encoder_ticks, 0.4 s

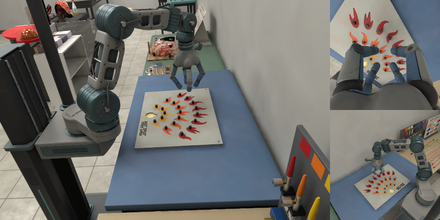R joints 42 -82 18 91 0 70 124, 492 144 150, 1 0 -100, 10 -100 0, 49, tips 0 -35 158, 34 0 158, 0 33 158, -34 0 158. Torso joints 582. Base. Camera 459 -831 642, -7 84 -53, 100 2 -9
2525,1119,2254,3086,2053,2847,3455,49,0,-35,158,34,0,158,0,33,158,-34,0,158,582,0,0,2048

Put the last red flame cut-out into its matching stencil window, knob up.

2522,1100,2161,3092,2053,2938,3477,100,0,-60,157,60,0,158,0,59,158,-60,0,158,582,0,0,2048
